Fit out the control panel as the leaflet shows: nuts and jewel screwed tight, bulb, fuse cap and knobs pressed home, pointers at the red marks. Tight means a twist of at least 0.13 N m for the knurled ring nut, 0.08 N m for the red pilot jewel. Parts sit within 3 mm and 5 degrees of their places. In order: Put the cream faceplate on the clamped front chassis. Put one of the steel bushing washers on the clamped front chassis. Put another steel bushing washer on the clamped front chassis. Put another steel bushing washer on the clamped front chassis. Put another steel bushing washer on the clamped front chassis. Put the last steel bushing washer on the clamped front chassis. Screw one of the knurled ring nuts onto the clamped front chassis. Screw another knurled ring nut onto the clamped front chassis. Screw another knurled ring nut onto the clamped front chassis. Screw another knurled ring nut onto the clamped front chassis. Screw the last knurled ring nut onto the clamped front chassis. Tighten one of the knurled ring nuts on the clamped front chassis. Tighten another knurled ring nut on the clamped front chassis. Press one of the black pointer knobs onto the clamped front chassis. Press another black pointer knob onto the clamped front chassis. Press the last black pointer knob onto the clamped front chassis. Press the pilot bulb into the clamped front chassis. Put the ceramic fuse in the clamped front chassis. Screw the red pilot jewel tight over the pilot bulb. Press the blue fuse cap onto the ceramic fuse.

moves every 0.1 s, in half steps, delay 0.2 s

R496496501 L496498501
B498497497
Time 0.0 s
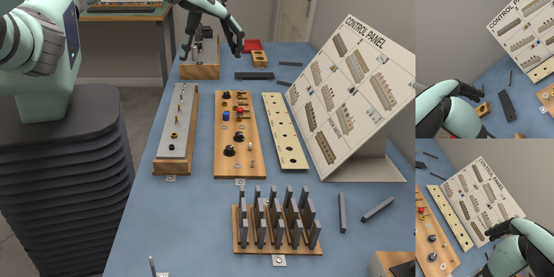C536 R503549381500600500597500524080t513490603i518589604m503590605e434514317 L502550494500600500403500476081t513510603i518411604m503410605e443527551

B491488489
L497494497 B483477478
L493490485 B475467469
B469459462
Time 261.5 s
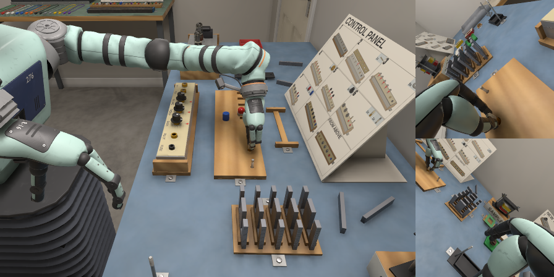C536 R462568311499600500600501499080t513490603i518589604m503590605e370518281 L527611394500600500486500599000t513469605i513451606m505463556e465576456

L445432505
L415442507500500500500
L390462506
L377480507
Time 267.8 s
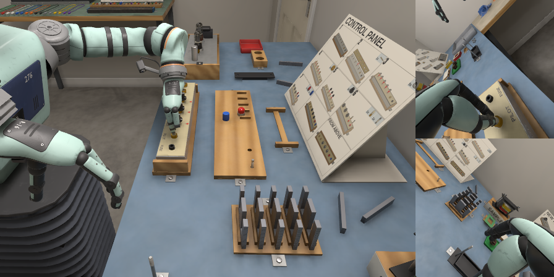C536 R461568312500600500600500499080t513490603i518589604m503590605e371518281 L480600396500600499486501599000t512464604i514456605m506463559e457576487

L499506502i501505498m500500498
L499498502t501499499i500501499m499500500
L499496502t501506500i500494500m500500503
L499494502t501511500i499490500m500500505
L506484500501498498500t500512500i499490500m500500505
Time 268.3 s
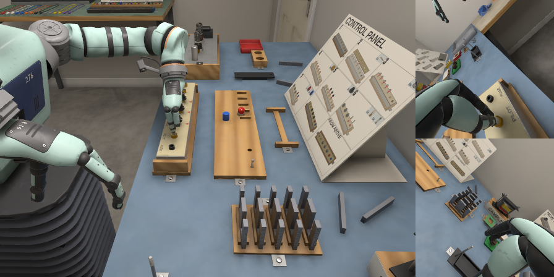C536 R462568311499600500600501499080t513490603i518589604m503590605e371518281 L480600396500600500486500599000t512465604i514456605m505463557e458576487

L519478493t500508500
L549484483500494500500
L579492472500490500500
L602496463500490500500
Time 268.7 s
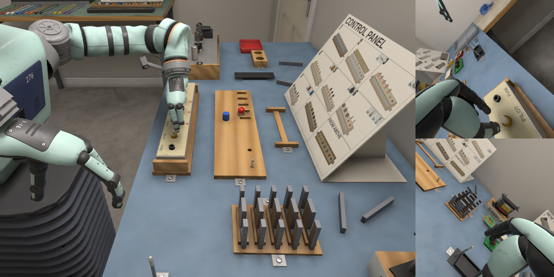C536 R461568312500600500600500499080t513490603i518589604m503590605e370518281 L484597395500600500484500599009t513476604i513446605m505463562e459574486

L616498458500488500500
L618498457499486498500
L614502458499486496500
L595520467499488496500
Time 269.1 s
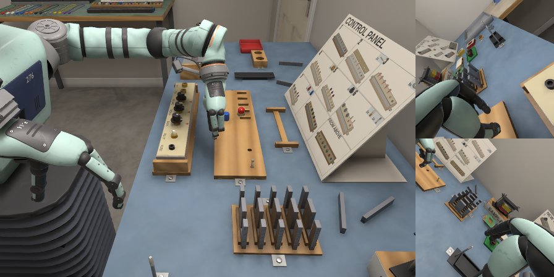C536 R462568311499600500600501499080t513490603i518589604m503590605e370518281 L507597387498600500476499597010t513476604i513445605m505463562e464572470

L572538475499490496500
L539544486
L513536498
L501520502
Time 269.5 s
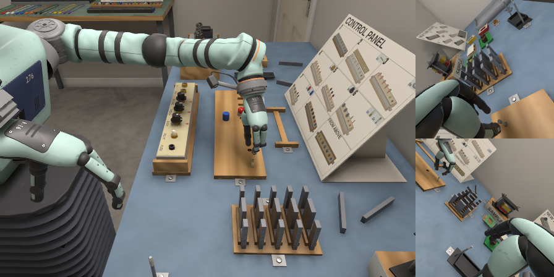C536 R462568311500600500600500499080t513490603i518589604m503590605e370518281 L527603379498600500469500595010t513476604i513445605m505463562e466570449

hold
hold
hold
L496508501t500496500i500504500
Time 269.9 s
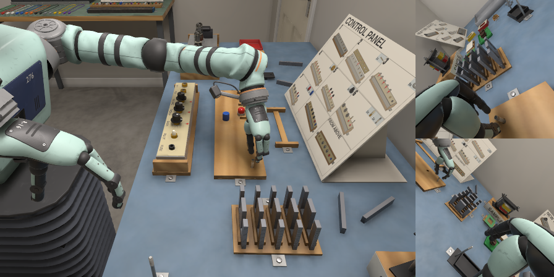C536 R462568312500600500600500499080t513490603i518589604m503590605e370518281 L528607379500600500469500595010t513476604i513445605m505463562e466573447

L492516498
L494514498t500496500i500504500
L496508501t499496500i500504500
Li500504500
